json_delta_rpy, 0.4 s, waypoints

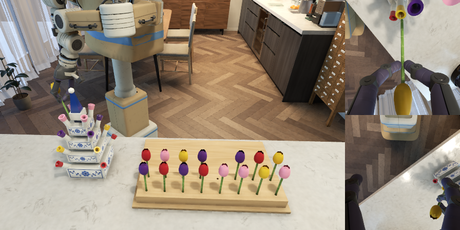R 282 37 340, 0 0 -100, 0 100 0, 126, tips 0 -74 146, 0 74 147. L 409 170 248, 30 -21 -93, 93 29 24, 1, tips 0 9 147, 0 -8 147. Base. Camera 678 1019 714, -59 -57 -57, -69 73 0

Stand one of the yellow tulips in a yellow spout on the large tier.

{"right": {"position": {"x": 0.4, "y": 0.6, "z": -0.1}, "rotation": {"roll": 0.0, "pitch": 0.0, "yaw": 0.1}}, "left": {"position": {"x": 3.8, "y": 10.5, "z": -15.0}, "rotation": {"roll": -0.3, "pitch": 0.4, "yaw": 0.1}, "grip": 0.00, "thumb": {"thumb_x": 0.0, "thumb_y": -7.0, "thumb_z": -2.8}, "index": {"index_x": 0.0, "index_y": 10.4, "index_z": -4.2}}, "base": {"forward": 0.2, "left": -0.1, "turn_left": 0.0}}
